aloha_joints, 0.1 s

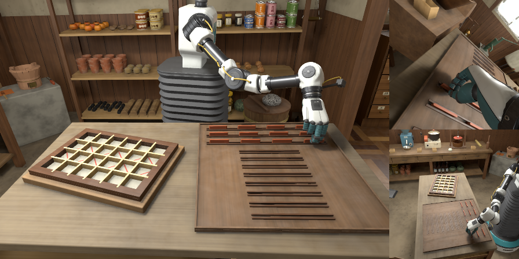R joints 51 31 56 -10 -86 57, 550 -604 29, 0 0 -100, 21 -98 0, 1, tips 15 41 124, 21 56 125, 4 56 124, -9 38 59, -21 38 55. Torso joints 305. Base. Camera 347 -1473 531, -22 84 -50, 97 24 -3
[0.883, 0.544, 0.970, -0.176, -1.501, 0.996, 0.01, 0.015, 0.041, 0.124, 0.021, 0.056, 0.125, 0.004, 0.056, 0.124, -0.009, 0.038, 0.059, -0.021, 0.038, 0.055, 0.305, 0.000, 0.000, 0.000]

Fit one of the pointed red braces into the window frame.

[0.883, 0.544, 0.969, -0.177, -1.500, 0.996, 0.00, 0.015, 0.050, 0.122, 0.020, 0.051, 0.123, 0.004, 0.051, 0.122, -0.010, 0.038, 0.059, -0.020, 0.038, 0.055, 0.305, 0.000, 0.000, 0.000]
